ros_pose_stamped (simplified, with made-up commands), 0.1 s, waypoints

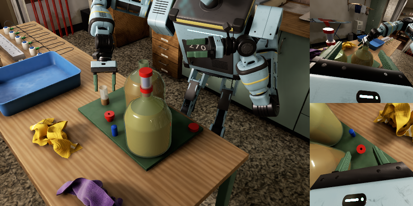R 561 -308 167, 53 30 -80, 49 -87 0, 66. L 419 26 374, 40 -91 -7, -91 -40 -5, 110. Base. Camera 1325 372 837, -70 -39 -60, -48 88 -2
right_pose: {position: {x: 0.5605, y: -0.3082, z: 0.1670}, orientation: {x: -0.916, y: -0.243, z: -0.310, w: 0.080}}
right_gripper: {position: 0.0660}
left_pose: {position: {x: 0.4188, y: 0.0262, z: 0.3744}, orientation: {x: 0.602, y: -0.415, z: 0.581, w: 0.356}}
left_gripper: {position: 0.1100}
base: {forward: 0.0000, left: 0.0000, turn_left: 0.000}

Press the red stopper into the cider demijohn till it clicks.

right_pose: {position: {x: 0.5875, y: -0.2839, z: 0.1179}, orientation: {x: -0.917, y: -0.250, z: -0.301, w: 0.081}}
left_pose: {position: {x: 0.4188, y: 0.0263, z: 0.3744}, orientation: {x: 0.602, y: -0.416, z: 0.581, w: 0.356}}
base: {forward: -0.0005, left: 0.0007, turn_left: 0.000}
